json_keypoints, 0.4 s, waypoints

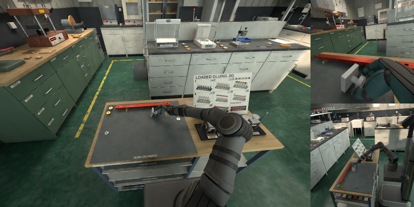R 590 88 32, -3 79 -62, 100 4 0, 26, tips 13 20 104, 18 56 104, 3 62 105. Base. Camera 23 150 632, 74 -8 -67, -10 -99 0
{"arm": {"points": [593.8, -6.4, 105.9, 567.0, 87.1, 32.0, 613.4, 88.8, 31.8], "thumb": [13.3, 20.2, 104.2], "index": [17.8, 56.4, 104.2], "middle": [3.1, 61.9, 105.2]}, "base": [0.0, 0.0, 0.000]}

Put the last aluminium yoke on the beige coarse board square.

{"arm": {"points": [593.2, 6.3, 126.3, 574.3, 87.8, 38.9, 605.7, 88.9, 38.8], "thumb": [13.0, 29.4, 102.2], "index": [17.4, 55.5, 103.9], "middle": [3.7, 54.9, 103.3]}, "base": [0.1, 0.2, 0.000]}
